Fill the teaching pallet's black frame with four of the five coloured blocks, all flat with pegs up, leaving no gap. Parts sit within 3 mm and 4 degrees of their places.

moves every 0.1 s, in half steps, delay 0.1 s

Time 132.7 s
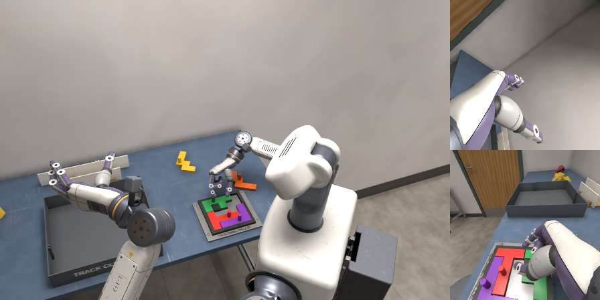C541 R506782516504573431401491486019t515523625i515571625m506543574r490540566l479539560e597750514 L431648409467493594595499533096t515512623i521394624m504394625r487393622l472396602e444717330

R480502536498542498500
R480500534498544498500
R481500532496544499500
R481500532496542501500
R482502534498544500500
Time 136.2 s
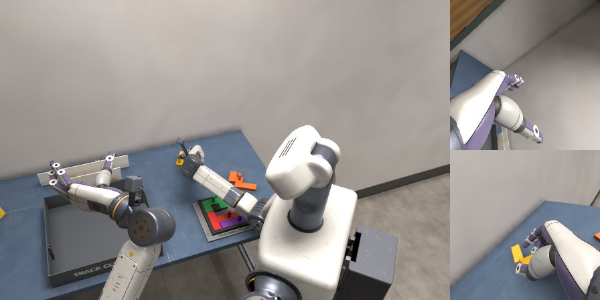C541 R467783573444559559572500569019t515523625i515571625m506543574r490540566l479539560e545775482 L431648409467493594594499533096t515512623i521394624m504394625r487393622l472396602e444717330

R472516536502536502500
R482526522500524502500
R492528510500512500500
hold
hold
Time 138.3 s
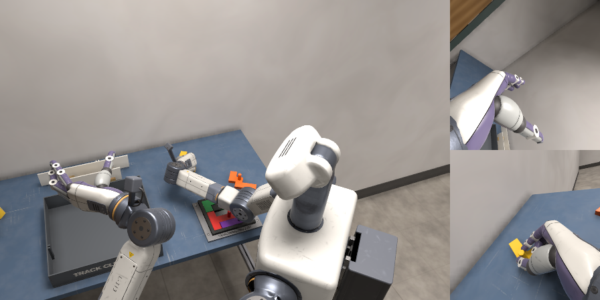C541 R462796579458557570586500552003t515534625i515561626m506544574r490540566l479539560e529766487 L431648409467493594595499533096t515512623i521394624m504394625r487393622l472396602e444717330

Rt501507498i501494498m500500497r500500497l500500497
R500498500i501495498l501500497
R500484500t500508498i501493498m500500497r500500497
R500468500m500500497r500500497l501501498
R500454500m500500497l500500498
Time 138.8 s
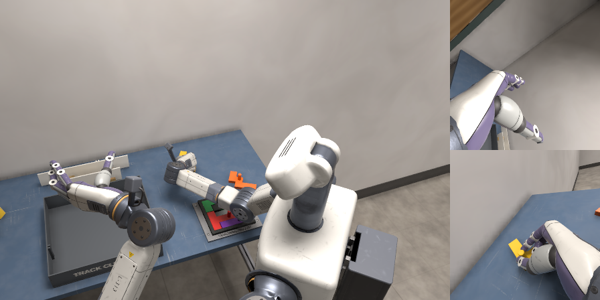C541 R462796579458558570586500552002t515535625i516560626m506544571r490540563l479539557e529766487 L431648409467493594595499533096t515512623i521394624m504394625r487393622l472396602e444717330

R500448500m500500497r500500497l500500498
R500452500
R500462500t501507498m500500497r500501498l500501498
R500480500
R500492500
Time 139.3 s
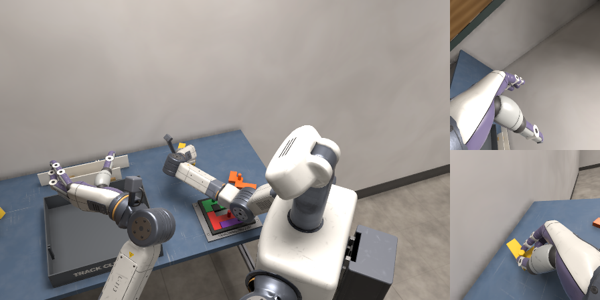C541 R462785579458558570586500552002t515536625i515560626m506544567r490540559l479540554e529766487 L431648409467493594595499533096t515512623i521394624m504394625r487393622l472396602e444717330

hold
hold
R504482497500492500500
R511464492500482500500
R528462477500470498500
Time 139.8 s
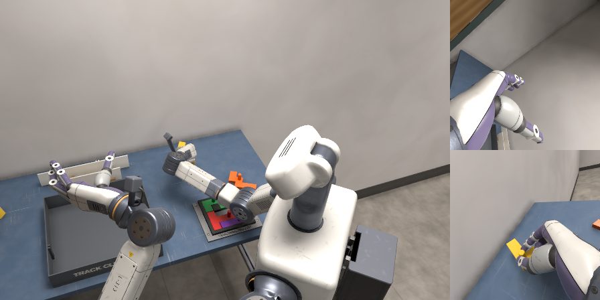C541 R462783579457558569585500553002t515536625i515560626m506544566r490541559l478541553e529766487 L431648409467493594595499533096t515512623i521394624m504394625r487393622l472396602e444717330

R545474457500462498500e597550487
R554488448500460498500e613550486
R552492448500458500500
R548498453500458498500
R546498453500458498500
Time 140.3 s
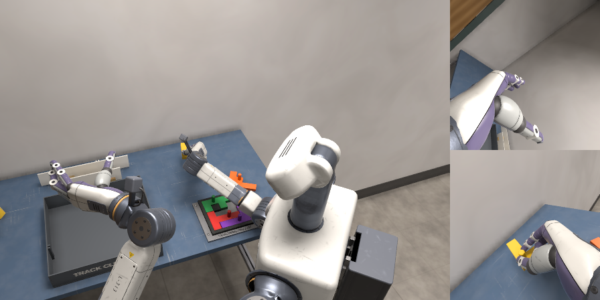C541 R471777569439559554566499575002t515536625i515560626m506544566r490541559l479541553e551776484 L431648409467493594595499533096t515512623i521394624m504394625r487393622l472396602e444717330

R547500455500458498500
R545498457500458498500e614496510
R543500458500458498500e615486516
R541498458500458498500e613476520
R542502460500458498500e611468521
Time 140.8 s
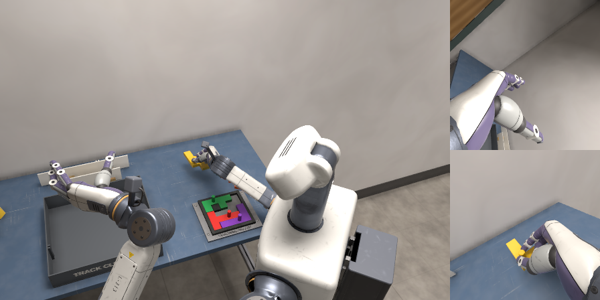C541 R481777558426560530537498593002t515536625i515560626m506544566r490541559l478541553e578778484 L431648409467493594595499533096t515512623i521394624m504394625r487393622l472396602e444717330

R542498460500458498500e610456525
R542500460500458498500e609446527
R540498460500458498500e603436530
R540500460502460498500e597426533
R538500461502460498500e592416536
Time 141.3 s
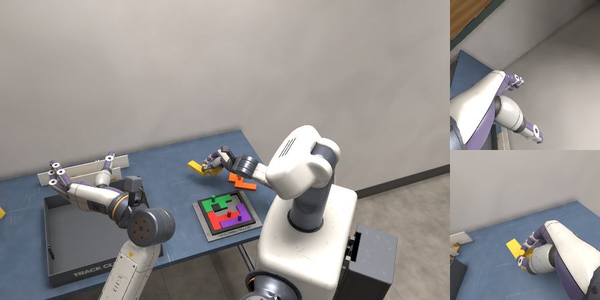C541 R491777547421561503502498600002t515536625i515560626m506544566r490541559l478541553e604767490 L431648409467493594595499533096t515512623i521394624m504394625r487393622l472396602e444717330

R538500461500458498500
R538500461500458500500
R540498460500458500500
R539500458502458500500
R539498458502458498500
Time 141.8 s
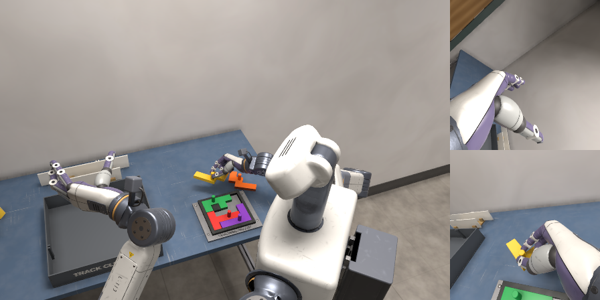C541 R500777536425562477469498595002t515536625i515560626m506544566r490541559l478541553e623744499 L431648409467493594595499533096t515512623i521394624m504394625r487393622l472396602e444717330

R537500459502460498500e515360560
R530500464500468498500e504398542
R520502474500478500500e504454513
R517500483500484500500e507490495
R517500483500484500500e510506486
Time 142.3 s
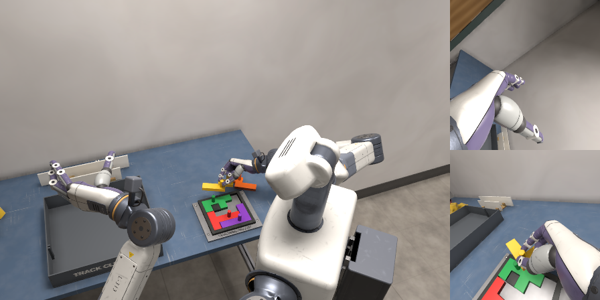C541 R509777526435563458443497582002t515536625i515560626m506544566r490541559l478541553e629719509 L431648409467493594595499533096t515512623i521394624m504394625r487393622l472396602e444717330

R517500481500482500500e514520477
R523502469502476500500e523562447
R533506457502466500500e525594422
R540518450502460500500e514602418
R537530455500460500500e498578443
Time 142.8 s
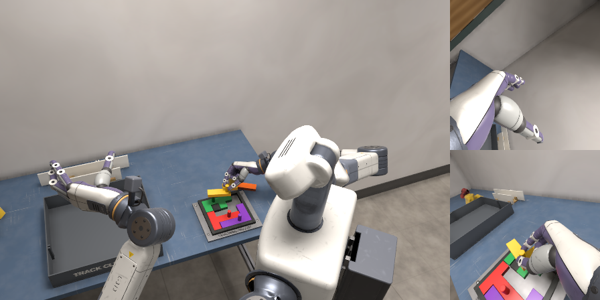C541 R514778520444564447430497571002t515536625i515560626m506544566r490541559l478541553e633728500 L431648410467493594595499533096t515512623i521394624m504394625r487393622l472396602e444717330

R525542469500468500500e489550474
R510546486500476500500e483532497
R500536500
R498524502
R500512500
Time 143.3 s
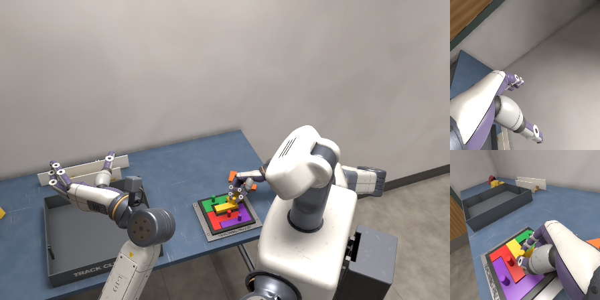C541 R520787513458564436415496552002t515536625i515560626m506544566r490541559l478541553e631741493 L431648409467493594595499533096t515512623i521394624m504394625r487393622l472396602e444717330

hold
hold
hold
hold
R500502500502500500500
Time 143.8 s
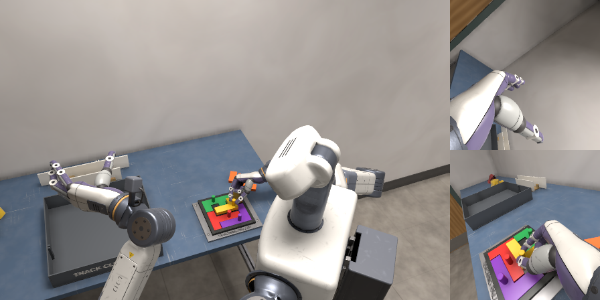C541 R520788513458564436415496552002t515536625i515560626m506544566r490541559l478541553e630742493 L431648409467493594595499533096t515512623i521394624m504394625r487393622l472396602e444717330

R500504500506500501500
R500508500508500501500
R500510500
R500512500
R500512500
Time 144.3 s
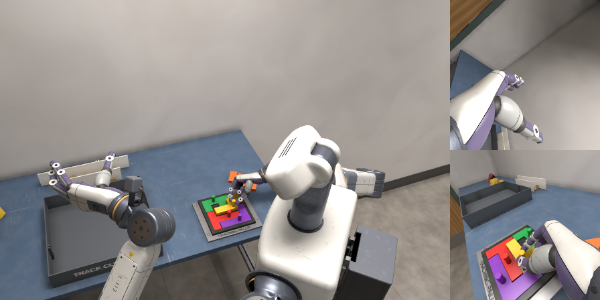C541 R520790513458567439415494552002t515536625i515560626m506544566r490541559l478541553e631742492 L431648409467493594595499533096t515512623i521394624m504394625r487393622l472396602e444717330

R500512500
R500510500
R500510500
R500510500
R500508500
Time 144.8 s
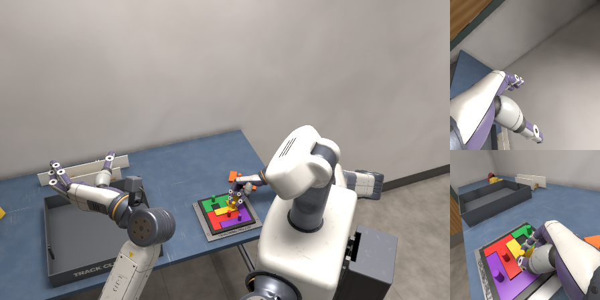C541 R520793513458567439415494552002t515536625i515560626m506544566r490541559l478541553e630744492 L431648409467493594595499533096t515512623i521394624m504394625r487393622l472396602e444717330

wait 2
Rt500506498i501494498r500501500
Rt500502499i500497499
Rt500499500i500501500r500499500
Rt500497500i500503500r500499500
Rt500495500i499505500
hold
Rt500497500i500501500m500500502r500500502l500500502
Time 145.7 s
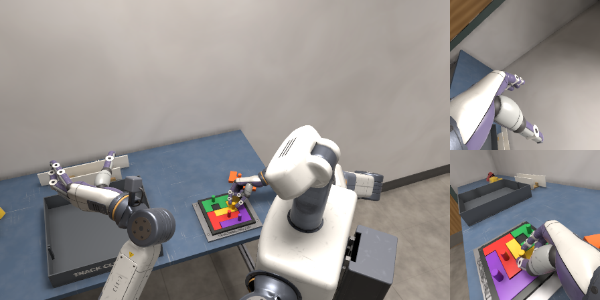C541 R520794513458567439415494552006t515532624i515563626m506544566r490541559l479541553e629744492 L431648409467493594595499533096t515512623i521394624m504394625r487393622l472396602e444717330

Rl500499504
Rm500500502
R500482498m500500502r500500502l501499504
R500456498500502500500m500500502
R496426501498506500500m500500502r500500502l500500502
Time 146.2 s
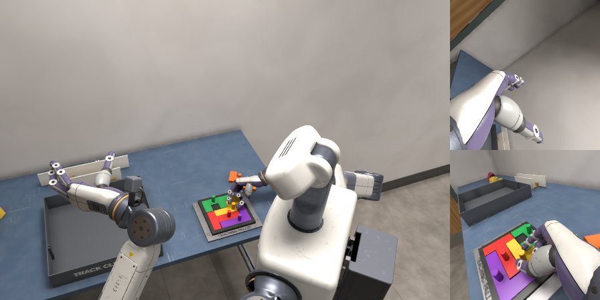C541 R520793513458567439415494552010t515530624i515565626m506544568r490540561l478539557e630744492 L431648409467493594595499533096t515512623i521394624m504394625r487393622l472396602e444717330

R492406499496514501500t500496500i500502500m500500502r500500502l500500501e520468500
R474398501492522501500t500485500i500514500m500500502r500500502e510494490
R457402500490528502500m500500502r500500502e494522487
R438412503491532504500t500490500m500500502r500500502e481524506
R428420505491536504500m500500503e473512529
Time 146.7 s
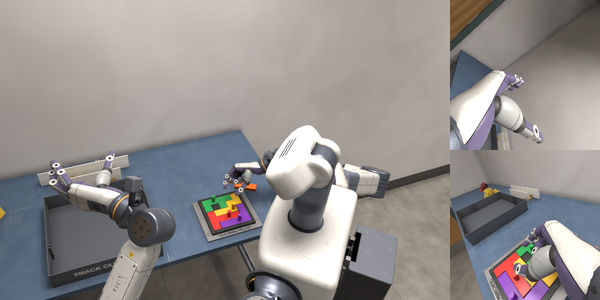C541 R515772513450564442422496563027t515518625i515576626m506544571r490540565l479539559e632740491 L431648409467493594595499533096t515512623i521394624m504394625r487393622l472396602e444717330

R422426506491534504500e461512544
R421430504489532504500
R434442504493526505500
R450458503495518505500
R472476501
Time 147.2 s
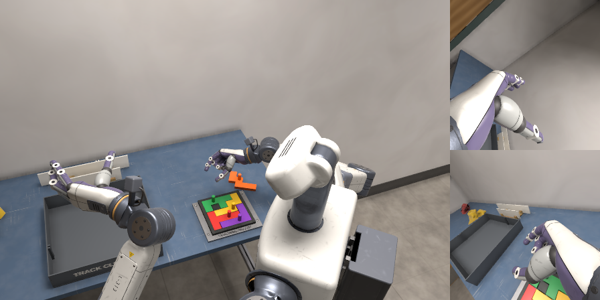C541 R497754515434559453441499581032t515514625i515579626m506544574r490540566l479539560e622745500 L431648409467493594594499533096t515512623i521394624m504394625r487393622l472396602e444717330

R490490502498504500500
hold
hold
hold
hold
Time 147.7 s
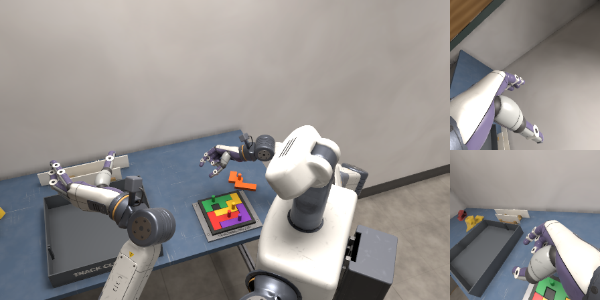C541 R493751515432557455445500584032t515514625i515579626m506544574r490540566l479539560e619747502 L431648409467493594595499533096t515512623i521394624m504394625r487393622l472396602e444717330

hold
hold
hold
hold
hold
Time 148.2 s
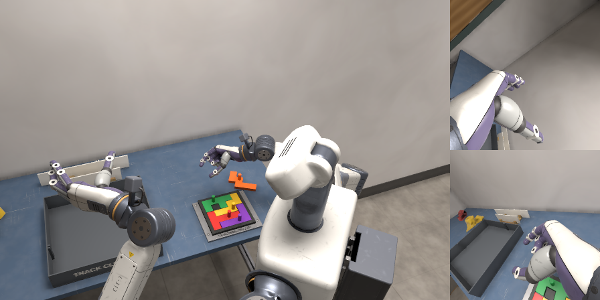C541 R493751515432557455445500583032t515514625i515579626m506544574r490540566l479539560e619747502 L431648409467493594595499533096t515512623i521394624m504394625r487393622l472396602e444717330

hold
hold
hold
hold
hold
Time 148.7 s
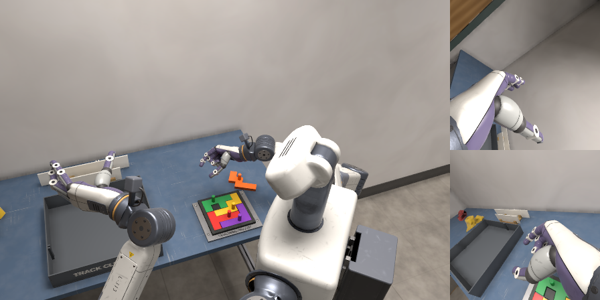C541 R493751515432557455445500583032t515514625i515579626m506544574r490540566l479539560e619747502 L431648409467493594595499533096t515512623i521394624m504394625r487393622l472396602e444717330

done
